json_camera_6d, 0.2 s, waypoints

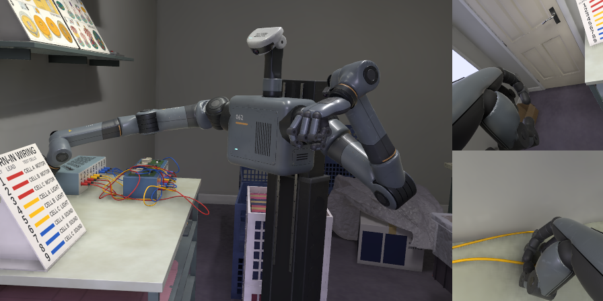R -723 179 1744, -20 97 -12, -74 -7 67, 0, tips 18 38 108, 24 51 110, 6 44 65, -13 41 57. L 183 -1 1074, -20 98 4, 79 14 59, 10, tips 18 -28 107, 26 -65 109, 6 -44 75, -13 -40 67. Base. Camera 1307, 4 -99 -16
{"right": {"position": [-0.723, 0.179, 1.744], "rotation": [-0.644, -0.223, -0.731, -0.737, -0.072, 0.672], "gripper": 0.000, "thumb": [0.018, 0.038, 0.108], "index": [0.024, 0.051, 0.110], "middle": [0.006, 0.044, 0.065], "ring": [-0.013, 0.041, 0.057]}, "left": {"position": [0.183, -0.001, 1.074], "rotation": [-0.574, -0.152, 0.805, 0.793, 0.141, 0.592], "gripper": 0.010, "thumb": [0.018, -0.028, 0.107], "index": [0.026, -0.065, 0.109], "middle": [0.006, -0.044, 0.075], "ring": [-0.013, -0.040, 0.067]}, "base": [0.000, 0.000, 0.000]}

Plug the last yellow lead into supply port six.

{"right": {"position": [-0.723, 0.175, 1.743], "rotation": [-0.645, -0.223, -0.731, -0.737, -0.072, 0.672], "gripper": 0.000, "thumb": [0.018, 0.041, 0.106], "index": [0.024, 0.047, 0.107], "middle": [0.006, 0.045, 0.065], "ring": [-0.013, 0.042, 0.058]}, "left": {"position": [0.184, 0.000, 1.073], "rotation": [-0.574, -0.152, 0.805, 0.793, 0.141, 0.592], "gripper": 0.010, "thumb": [0.017, -0.028, 0.107], "index": [0.025, -0.065, 0.108], "middle": [0.006, -0.044, 0.074], "ring": [-0.013, -0.040, 0.066]}, "base": [0.000, 0.000, 0.000]}
